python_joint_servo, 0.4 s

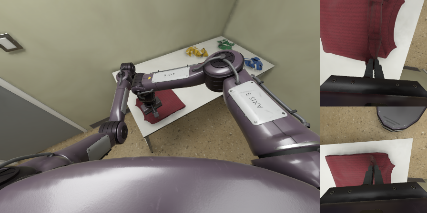R joints 91 -6 -116 76 -73 1 142, 461 35 916, 8 -16 -98, -50 85 -18, 4. L joints 37 -7 5 61 -6 -92 36, 648 152 915, 9 -15 -98, -50 85 -18, 4. Torso joints 820. Base. Head 0 57. Camera 127 2 1516, 54 0 -84, 0 -100 0
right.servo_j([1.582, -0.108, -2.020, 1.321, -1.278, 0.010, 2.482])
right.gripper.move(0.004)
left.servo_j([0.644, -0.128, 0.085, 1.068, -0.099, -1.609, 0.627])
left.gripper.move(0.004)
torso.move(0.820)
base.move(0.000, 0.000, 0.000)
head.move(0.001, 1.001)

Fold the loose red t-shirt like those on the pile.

right.servo_j([1.531, -0.107, -2.038, 1.305, -1.223, -0.033, 2.477])
right.gripper.move(0.000)
left.servo_j([0.595, -0.132, 0.115, 1.076, -0.107, -1.536, 0.609])
left.gripper.move(0.005)
